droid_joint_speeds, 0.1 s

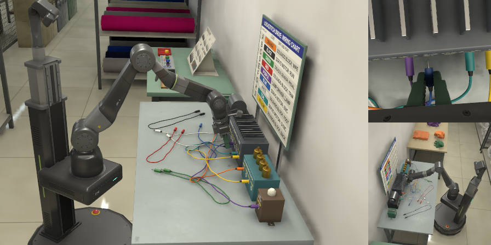R joints -38 42 70 -2 51 7, 604 335 54, 25 16 -96, 53 -85 0, 12. Torso joints 296. Base. Camera 1137 -1179 921, -40 81 -43, 88 47 5

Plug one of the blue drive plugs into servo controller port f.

[0.01, 0.04, -0.07, 0.01, 0.03, -0.01, 1.00, 0.000, 0.000, 0.000, 0.00]
